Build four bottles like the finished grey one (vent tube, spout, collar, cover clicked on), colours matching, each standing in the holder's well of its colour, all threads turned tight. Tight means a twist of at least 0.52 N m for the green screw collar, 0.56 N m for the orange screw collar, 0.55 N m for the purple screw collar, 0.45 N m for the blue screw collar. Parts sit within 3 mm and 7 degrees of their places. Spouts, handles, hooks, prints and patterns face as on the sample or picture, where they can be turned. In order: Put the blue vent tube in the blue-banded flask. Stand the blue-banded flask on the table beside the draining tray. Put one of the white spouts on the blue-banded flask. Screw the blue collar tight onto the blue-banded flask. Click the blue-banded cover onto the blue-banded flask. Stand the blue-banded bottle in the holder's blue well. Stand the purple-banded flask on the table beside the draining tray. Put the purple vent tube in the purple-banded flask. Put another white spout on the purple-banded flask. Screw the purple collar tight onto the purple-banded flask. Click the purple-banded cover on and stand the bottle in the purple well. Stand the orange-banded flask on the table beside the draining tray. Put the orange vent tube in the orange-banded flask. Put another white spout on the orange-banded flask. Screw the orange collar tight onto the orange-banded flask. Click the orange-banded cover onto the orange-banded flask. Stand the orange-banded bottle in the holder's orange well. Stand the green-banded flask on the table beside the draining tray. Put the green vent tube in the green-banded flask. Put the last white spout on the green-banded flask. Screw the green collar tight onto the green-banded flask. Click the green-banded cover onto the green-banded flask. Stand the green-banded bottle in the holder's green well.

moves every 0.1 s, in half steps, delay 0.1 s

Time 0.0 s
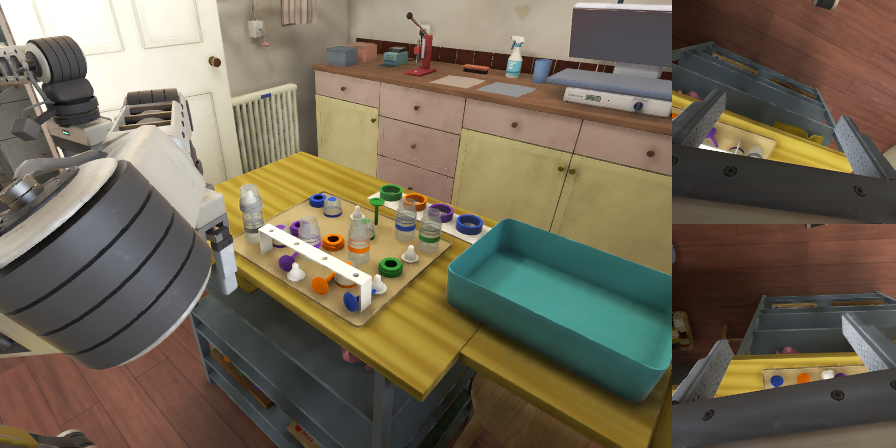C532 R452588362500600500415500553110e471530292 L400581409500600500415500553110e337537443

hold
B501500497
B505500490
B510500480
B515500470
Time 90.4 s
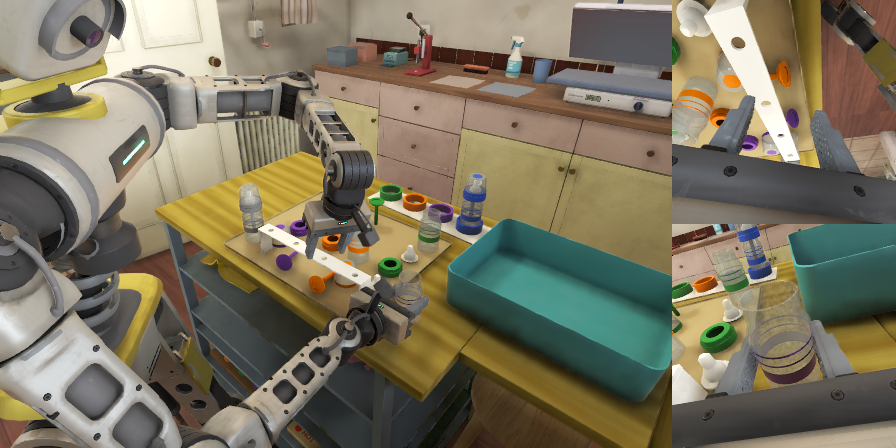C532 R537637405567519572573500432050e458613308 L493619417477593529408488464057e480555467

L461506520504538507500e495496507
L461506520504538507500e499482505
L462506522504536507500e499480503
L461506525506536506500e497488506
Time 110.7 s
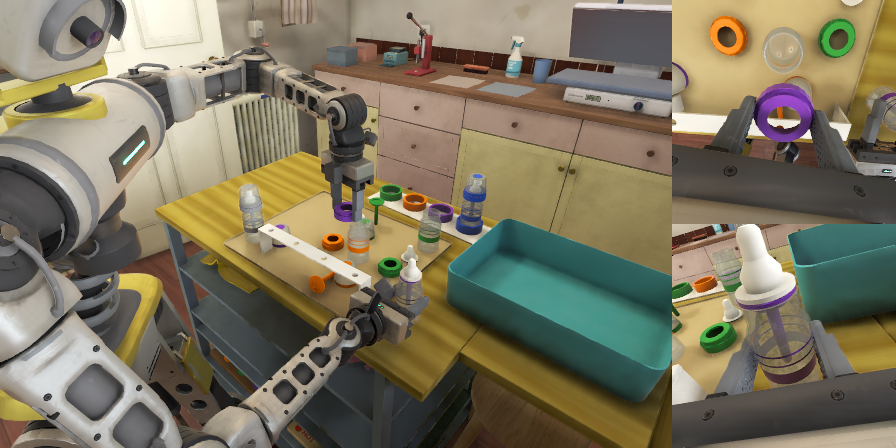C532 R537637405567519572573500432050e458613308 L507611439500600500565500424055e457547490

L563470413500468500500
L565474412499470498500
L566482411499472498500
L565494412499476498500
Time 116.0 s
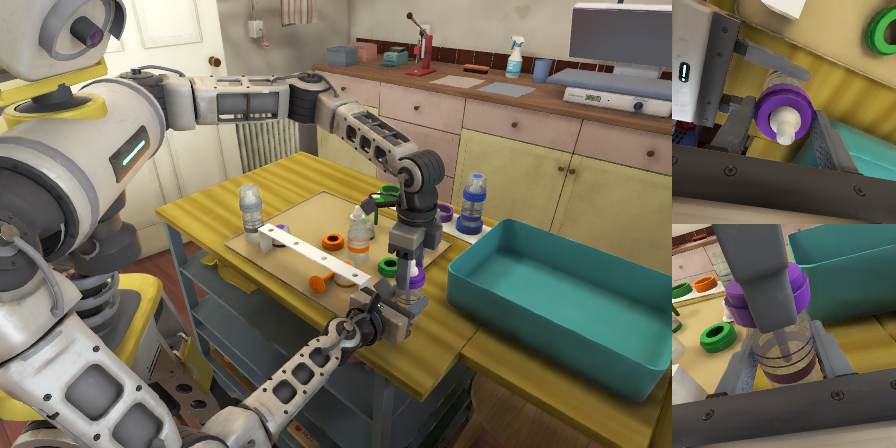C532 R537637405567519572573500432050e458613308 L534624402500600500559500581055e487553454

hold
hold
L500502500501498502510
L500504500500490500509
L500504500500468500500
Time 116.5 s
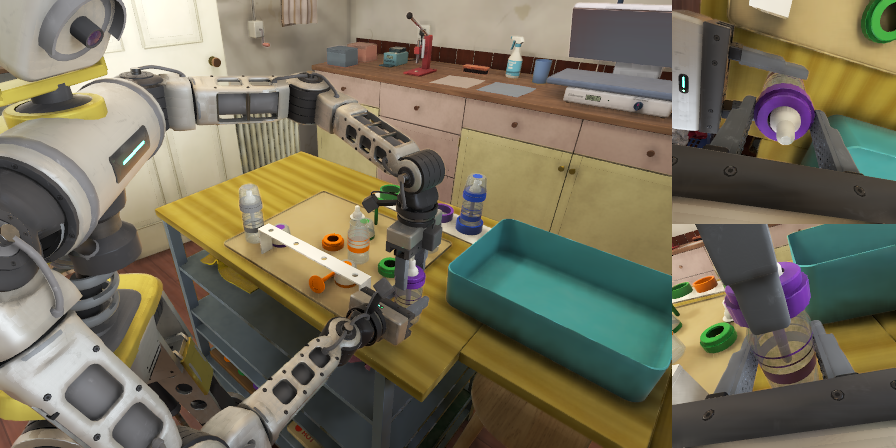C532 R537637405567519572573500432050e458613308 L534624402500600500563500577055e487553454

L501504502500444500500
L501502502500418500500
L501498502500398500500e502492499
L500500500500390500500
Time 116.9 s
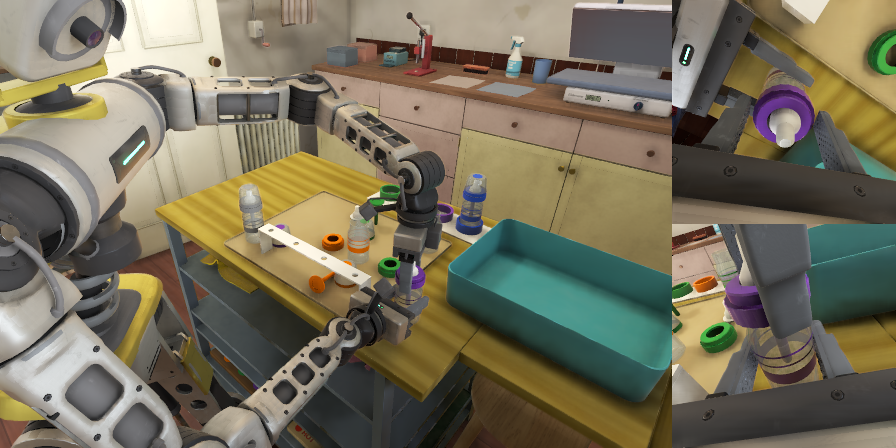C532 R537637405567519572573500432050e458613308 L534625402500600500530500595064e487554455

L502500499500390500500
L500500500500390500500
L500500500500388500500
L500500500500388500500
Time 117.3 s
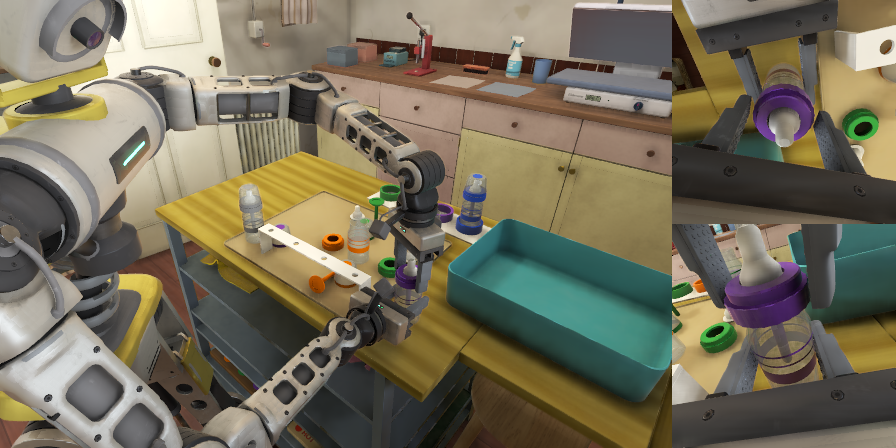C532 R537637405567519572573500432050e459613308 L534625402500600500451500587064e487553454

L500500500500390500500
L500500500500390500500
L500500500500390500500
L501500502500388500500
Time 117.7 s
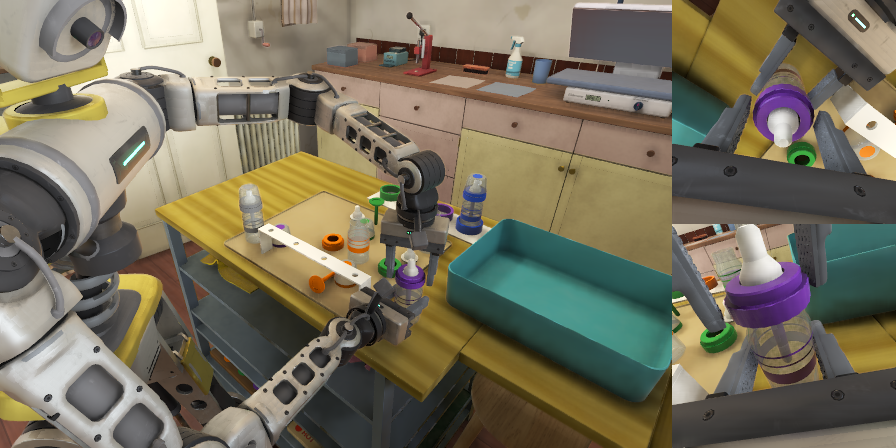C532 R537637405567519572573500432050e459613308 L534625402500600500403500524064e487554454

L501502502500388500500
L500502500500390500500
L500500500500390500500
L500500500502390499500
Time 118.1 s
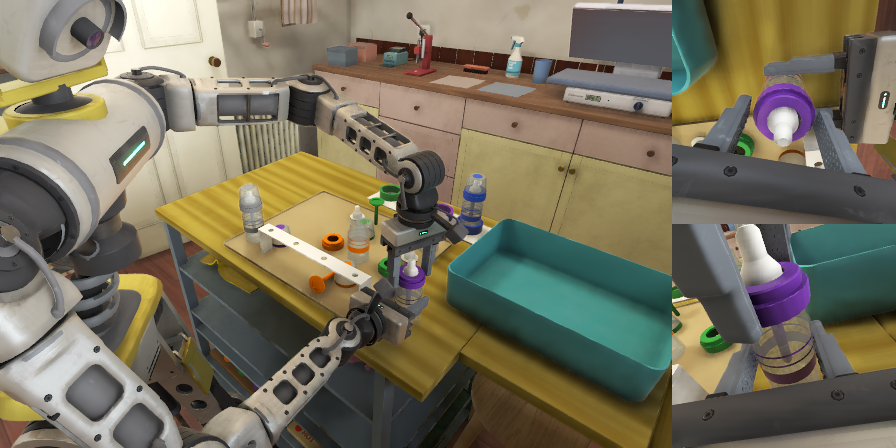C532 R537637405567519572573500432050e459613308 L534625402500600500416500446064e486554455

L502500499502390499500e501496497
L502500499500390500500
L500500500500388500500
L500502500500388500500
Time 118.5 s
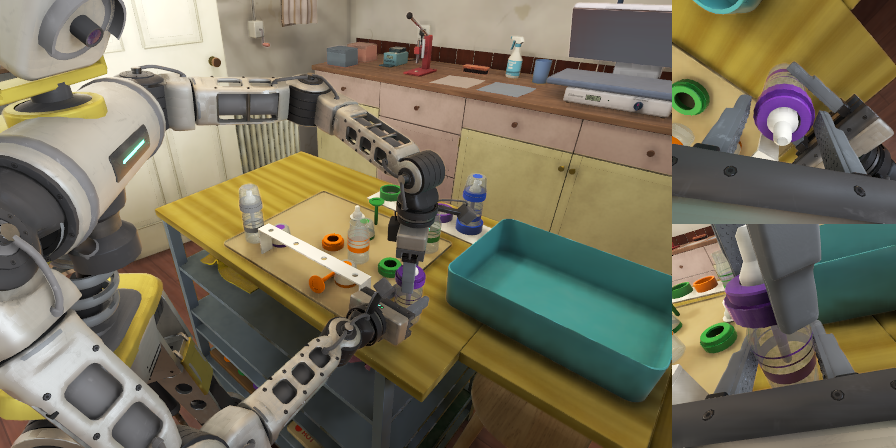C532 R537637405567519572573500432050e458613309 L534625402500600500472500404064e487554454

L500500500500390500500
L500500500500390500500
L500500500500388500500
L500500500500388500500e502496499
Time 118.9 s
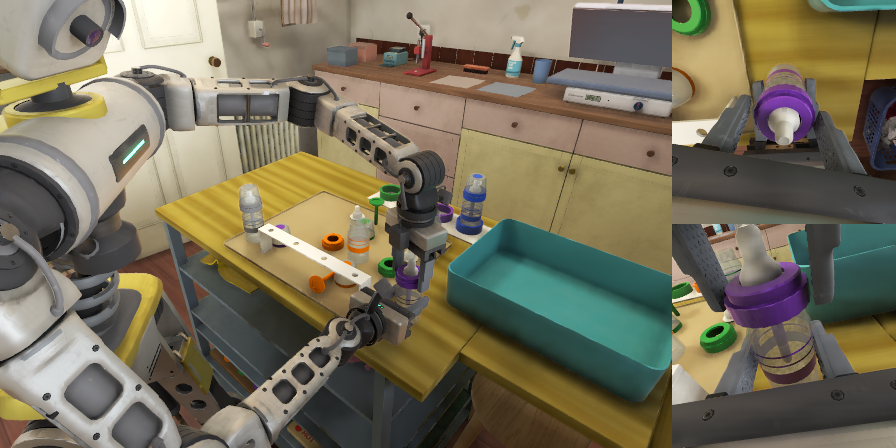C532 R537637405567519572573500432050e458613309 L534625402500600500559500420064e486555455

L501500502500390500500
L500500500500390500500
L500500500500392500496
L500500500500408500500
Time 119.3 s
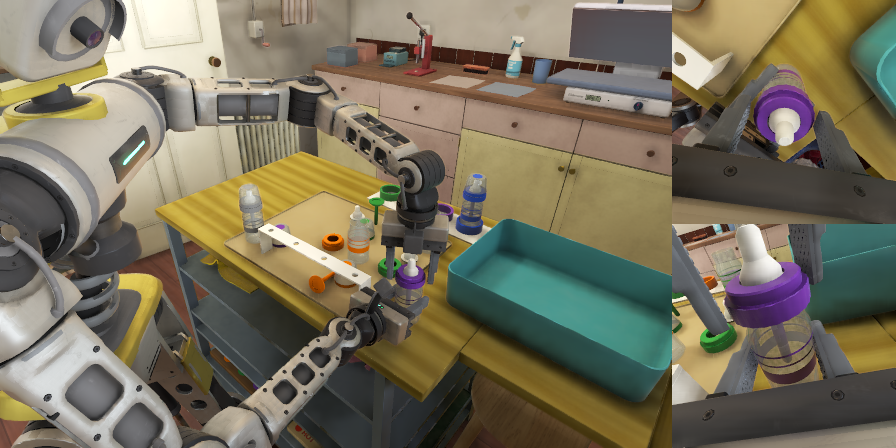C532 R537637405567519572573500432050e458613308 L534625402500600500599500489064e486555455

L500500500500428500485
L500502500500456500500
hold
L500502500500520500500
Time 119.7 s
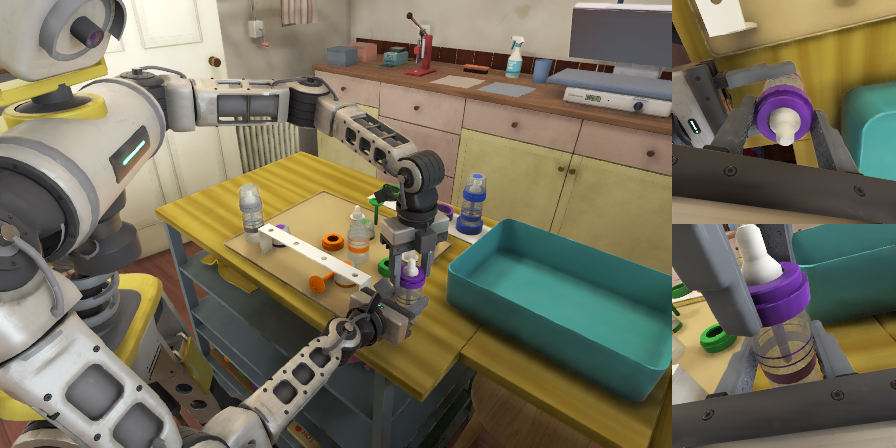C532 R537637405567519572573500432050e458613308 L534625402500600500591500541055e486555455

L500502500500552500500
L500502500500578500500
L500502500500596500500
L500502500500604500500
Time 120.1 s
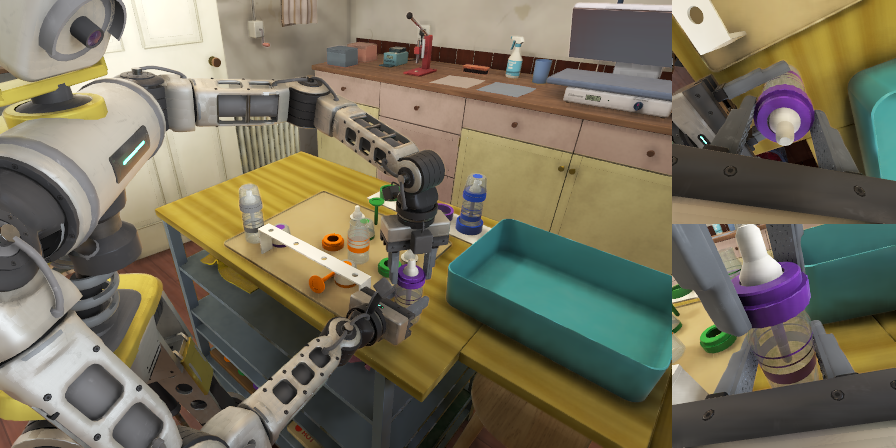C532 R537637405567519572573500432050e458613308 L534625402500600500599500510055e486555455

L500502500500604500500
L500502500500604500500
L500502500500604500500
L500502500500604500500
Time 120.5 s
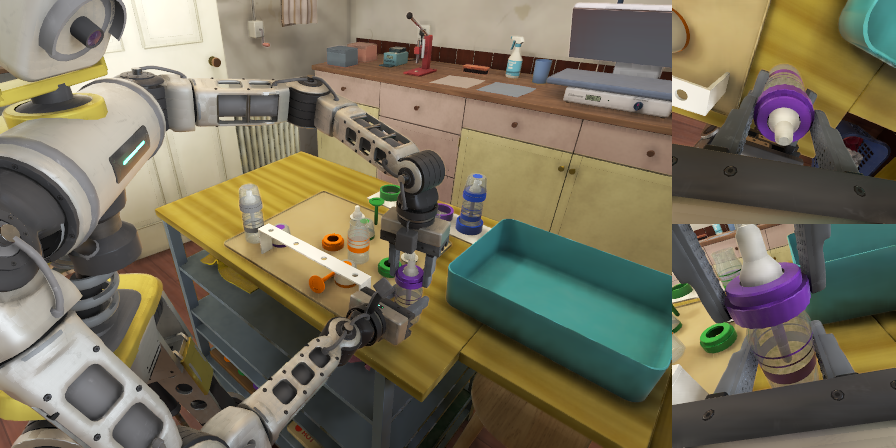C532 R537637405567519572573500432050e458613308 L534625402500600500579500439055e486555455

L500502500500606500500
L500502500500606500500e502492499
L500502500500604500500
L498502501500604500500
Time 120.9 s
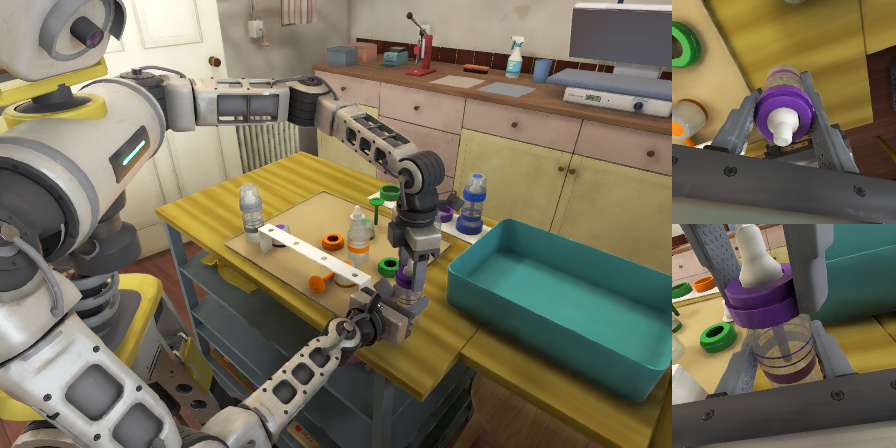C532 R537637405567519572573500432050e458613308 L534625402500600500513500401055e486555455

L498502501500606500500
L498502501500606500500
L500502500501604502500
L500502500501604502500
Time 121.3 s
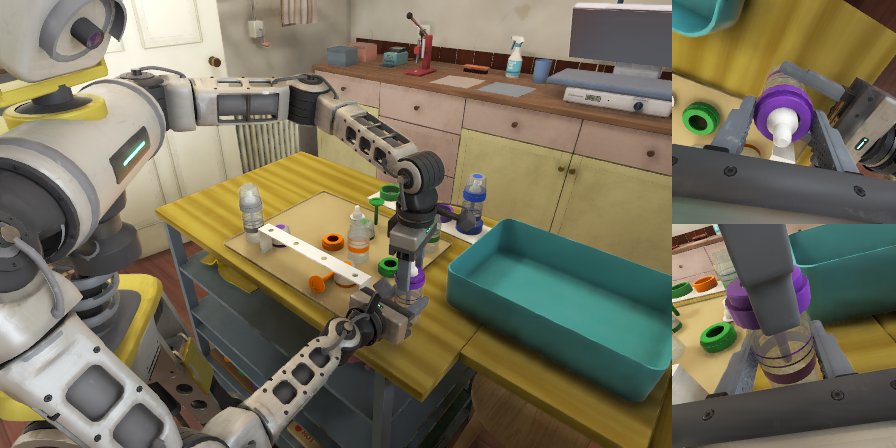C532 R537637405567518572573500432050e458613308 L534625402501600500440500420055e486554455

L501502502500604500500
L499502503500604500500
L501502502500606500500
R500502500 L501502502500606500500
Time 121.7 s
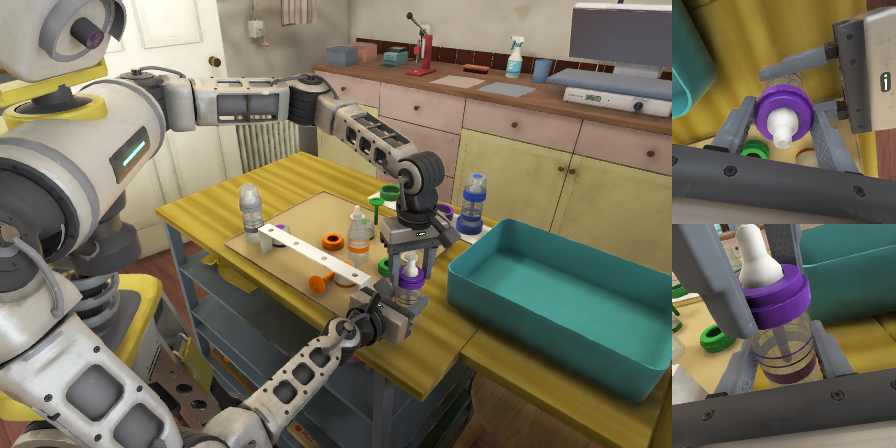C532 R537637405567519572573500432050e459613308 L534625402501600500401500483055e487554454

L501502502500604500500
L501502502500604500500
L501502502500604500500e500492500
L501502502500604500500
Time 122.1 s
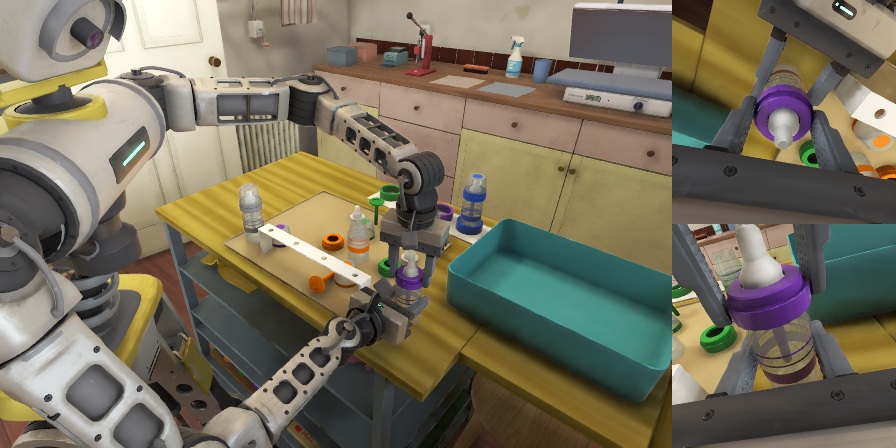C532 R537637405567519572573500432050e459613308 L534625402500600500413500549055e486554454

L501502502500606500500
L500502500500606500500
L500502500500604500500
L500502500500604500500
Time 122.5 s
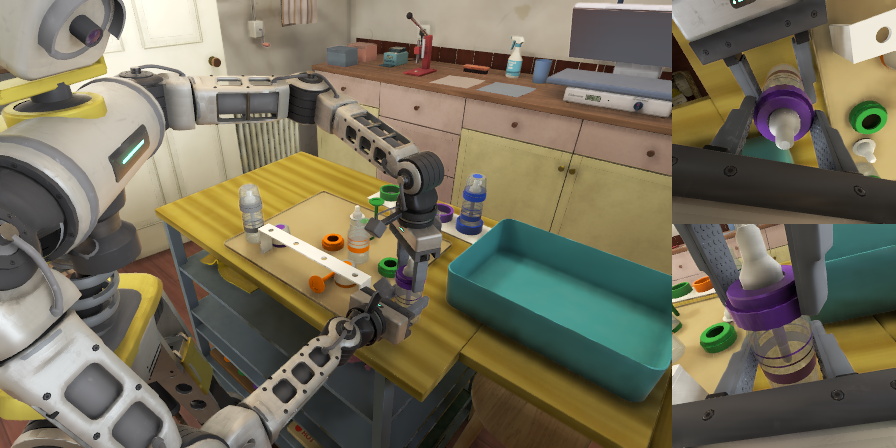C532 R537637405567519572573500432050e458613309 L534625402500600500481500598055e487553454

L500502500500602500500
L500502500500588500500
L500502500500568500500
L500502500500540500500
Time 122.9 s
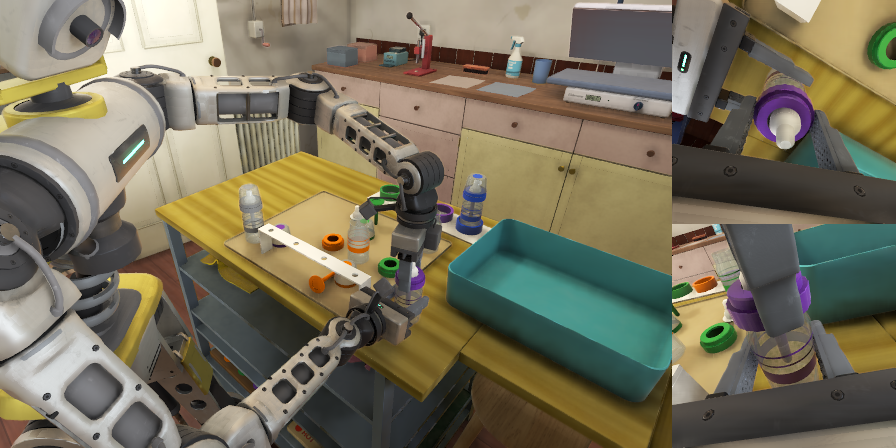C532 R537637405567519572573500432050e458613309 L534625402500600500550500587055e487554454

hold
hold
hold
L502502499500496500510
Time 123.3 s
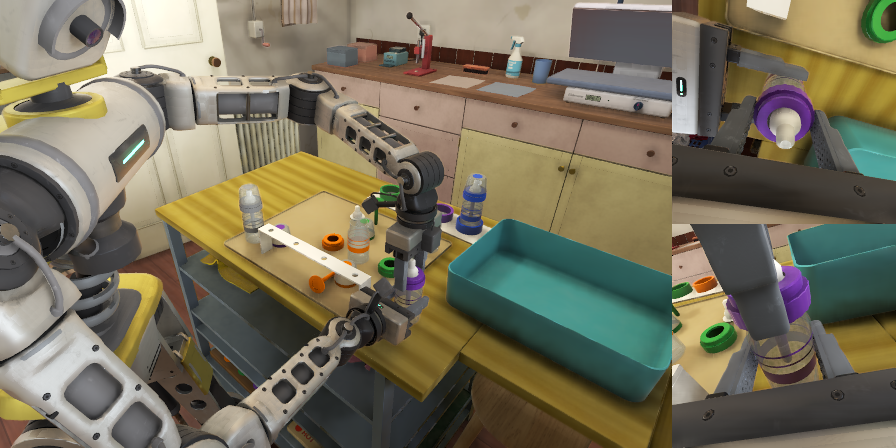C532 R537637405567519572573500432050e458613309 L534625402500600500565500576055e487554454

L502502499500490500509
L500500500500472500500
L500500500500448500500
L501500502500424500500
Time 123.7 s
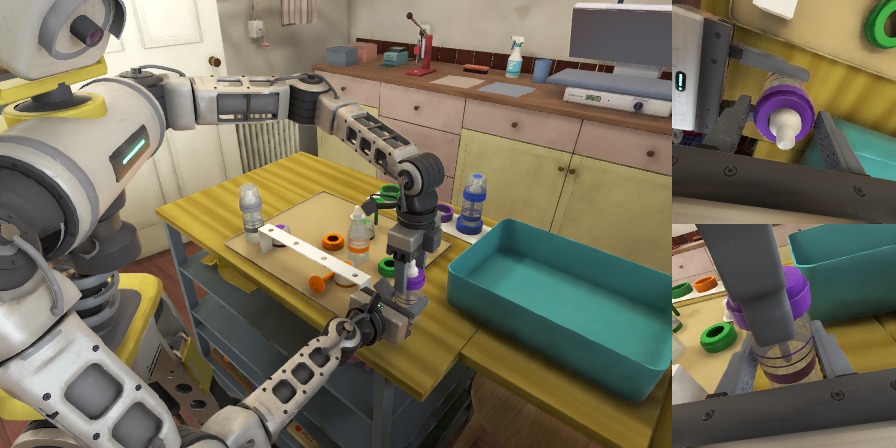C532 R537637405567519572573500432050e458613309 L534625402500600500557500582064e487554454

L502500499500408500500
L500500500500402500500
L500500500500400500500e502492499
L501500502500398500500
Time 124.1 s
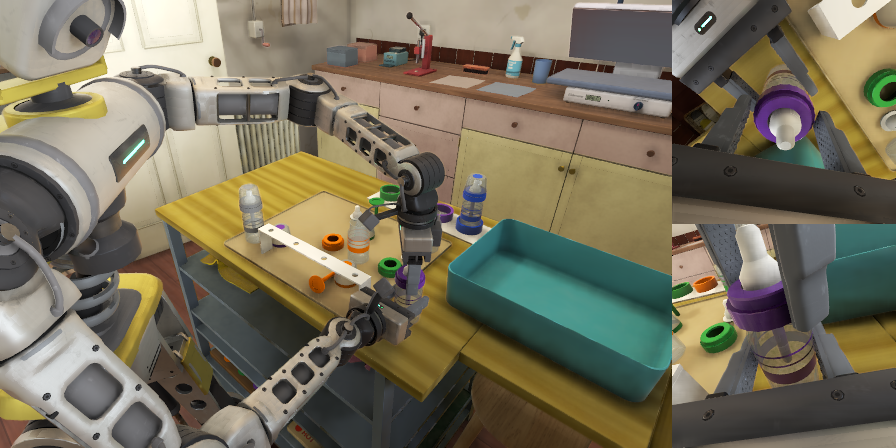C532 R537637405567518572573500432050e458613309 L534626402500600500497500600064e487554454

L502498499500398500500
L500500500500400500500
L500500500500400500500
L500500500500398500500
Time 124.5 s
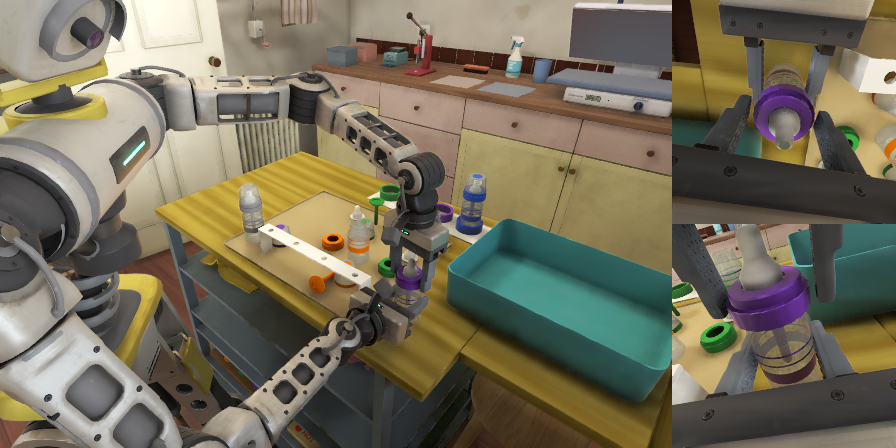C532 R537637405567518572573500432050e458613308 L534625402500600500430500572064e487553454

L500500500500398500500
L500502500500400500500
L500502500500400500500
L500500500500398500500
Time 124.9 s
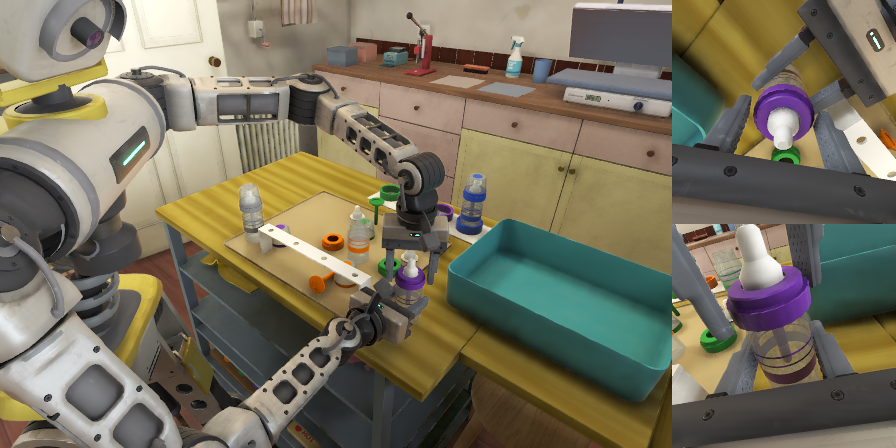C532 R537637405567519572573500432050e458613308 L534625402500600500400500505064e487554454

L500500500500400500496
L500500500500416500500
L501500502500434500485
L501500502500460500500
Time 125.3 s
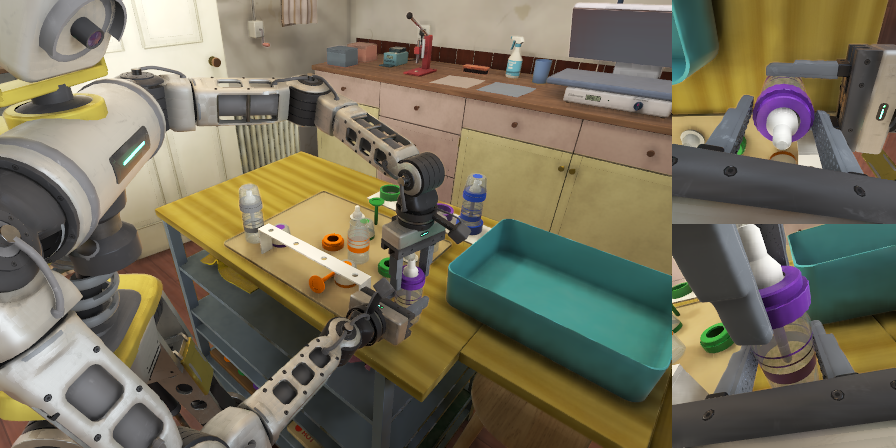C532 R537637405567518572573500432050e458613308 L534625402500600500417500445060e487555454

hold
L500500500502518499500
L500500500500548500500
L500500500500572500500
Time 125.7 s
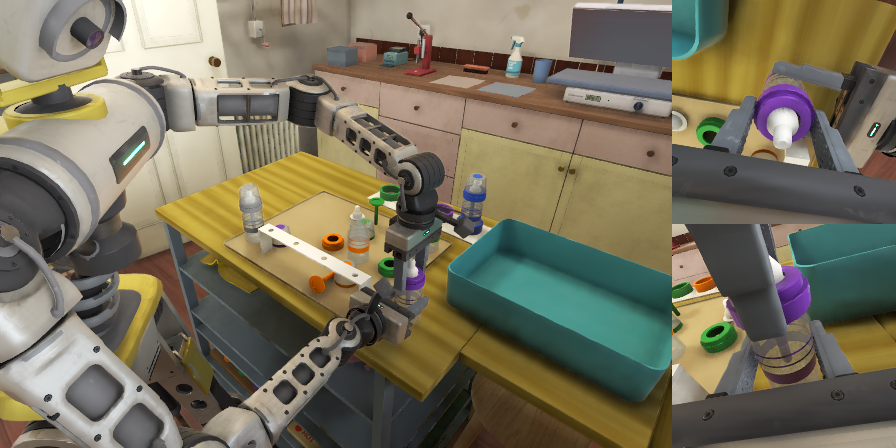C532 R537637405567518572573500432050e458613308 L534625402500600500429500430054e486555454

R500502500498500501500 L500500500500588500500
L500500500500596500500
L500500500500596500500
L500500500500596500500
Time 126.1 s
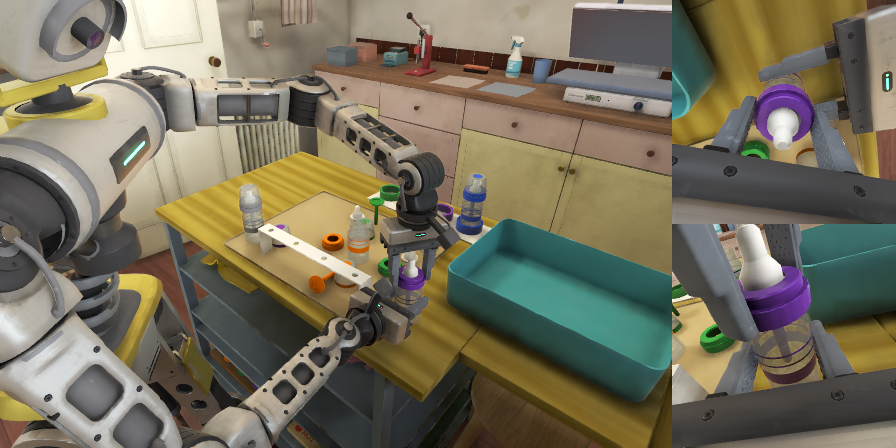C532 R537637405567519572573500431050e458613308 L534626402500600500401500483054e486555454

L500500500500598500500
L500500500500598500500
L500500500500594500500e500492500
L500500500500580500500
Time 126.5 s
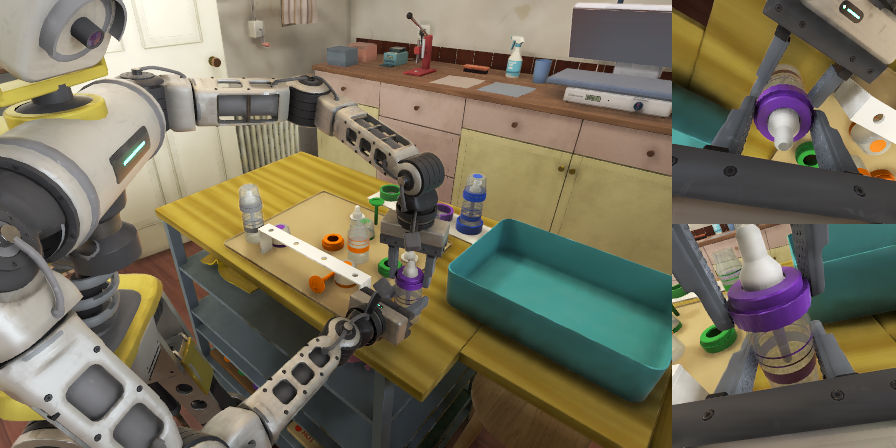C532 R537637405567519572573500431050e458613308 L534626402500600500410500544054e486555454

L500500500500566500500
L500500500500558500500
L500500500500554500500
L500500500500548500500
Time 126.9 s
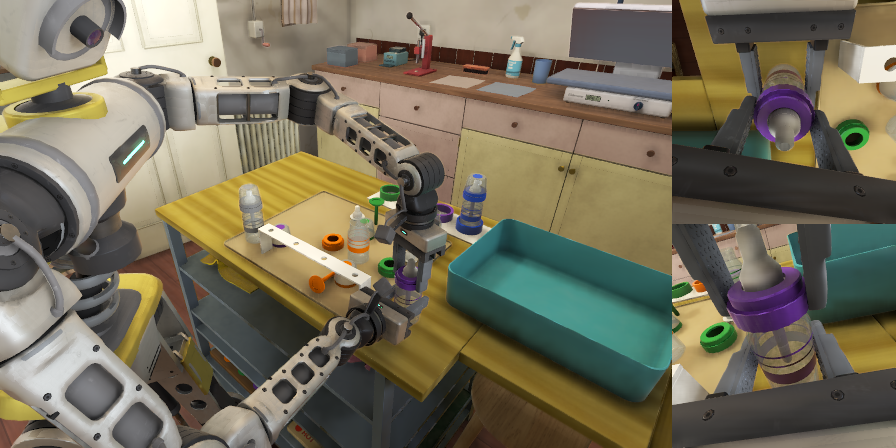C532 R537637405567519572573500432050e458613308 L534626402500600500448500585054e487554454

L500500500500544500500
L500500500500538500500
L500500500500534500500
L500500500500532500500
